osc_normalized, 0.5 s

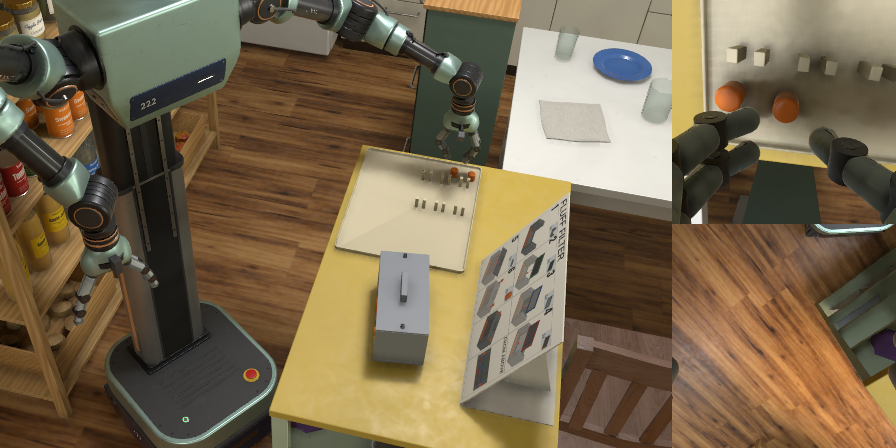R 370 -324 1142, 0 0 -100, 0 100 0, 126, tips 0 -75 146, 12 74 147, -12 74 147. L 339 685 934, 3 3 -100, -78 -62 -4, 29, tips 0 24 145, 12 -23 147, -12 -22 147. Base. Camera 1339 -702 2288, -52 50 -70, 67 75 4

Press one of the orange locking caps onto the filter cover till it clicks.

[0.000, 0.000, 0.000, 0.000, 0.000, 0.000, -1.00, 0.000, 0.000, 0.000, 0.000, 0.000, 0.000, 0.000, 0.000, 0.000, -0.004, -0.013, -0.250, 0.000, 0.001, -0.015, 0.53, 0.000, 0.000, 0.000, 0.000, 0.000, 0.000, 0.000, 0.000, 0.000, 0.000, 0.000, 0.000]
